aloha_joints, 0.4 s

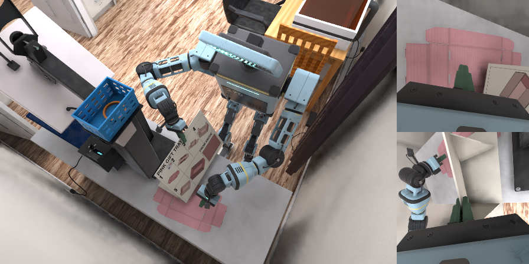R joints 97 56 -67 119 -89 72 66, 468 -166 1044, 22 47 -85, -4 -87 -49, 3. L joints 75 5 -52 58 -145 66 39, 674 42 828, 44 -20 -87, -7 -98 19, 0. Torso joints 454. Base. Camera 882 226 2178, -38 -27 -88, -49 87 -6
[1.303, 0.091, -0.915, 1.012, -2.534, 1.150, 0.672, 0.00, 1.685, 0.976, -1.174, 2.076, -1.560, 1.257, 1.160, 0.03, 0.454, 0.000, 0.000, 0.000]

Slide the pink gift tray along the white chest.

[1.269, 0.050, -0.931, 0.862, -2.536, 1.006, 0.625, 0.00, 1.683, 0.979, -1.172, 2.080, -1.559, 1.252, 1.159, 0.00, 0.454, 0.000, 0.000, 0.000]
